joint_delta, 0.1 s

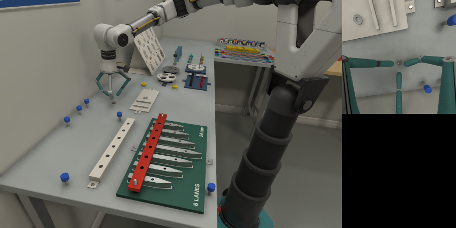R joints 59 65 -81 97 74 -73 12, 524 -442 10, 0 0 -100, 93 36 0, 29, tips 0 -21 167, 18 11 168, -18 11 167. Torso joints 473. Base. Camera 552 404 473, -30 -79 -54, -95 31 7

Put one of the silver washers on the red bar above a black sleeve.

R498497499495498503499501t500500500i500500500m500500500 B500500500
